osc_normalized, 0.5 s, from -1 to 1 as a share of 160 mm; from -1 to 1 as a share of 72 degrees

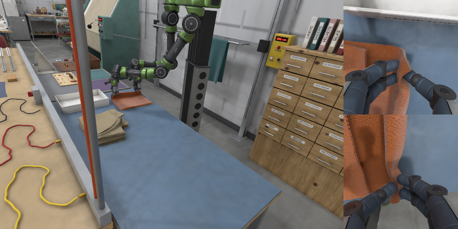R 368 -151 53, 3 -8 -100, 31 -95 8, 1, tips 0 -14 144, 12 3 147, -12 4 146. L 572 -85 53, 2 -4 -100, 31 -95 5, 1, tips 0 9 145, 12 -10 146, -12 -9 146. Base. Camera 677 1522 737, -33 -82 -47, -94 33 8

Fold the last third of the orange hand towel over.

[-0.059, 0.175, 0.145, -0.054, -0.018, 0.001, 1.00, 0.000, 0.000, 0.000, 0.000, 0.000, 0.000, 0.000, 0.000, 0.000, -0.059, 0.175, 0.145, -0.059, -0.022, 0.000, 1.00, 0.000, 0.000, 0.000, 0.000, 0.000, 0.000, 0.000, 0.000, 0.000, 0.000, 0.000, 0.000]
